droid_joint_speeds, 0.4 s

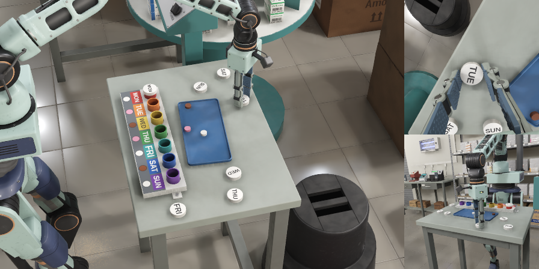R joints -19 67 -25 58 25 60 39, 674 84 25, -1 -1 -100, -69 -72 2, 39. Torso joints 421. Camera 226 -1313 1329, 16 69 -71, 97 -24 -1

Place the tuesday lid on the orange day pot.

[0.06, -0.32, 0.27, 0.39, -0.27, -0.02, -1.13, 0.77, 0.000]
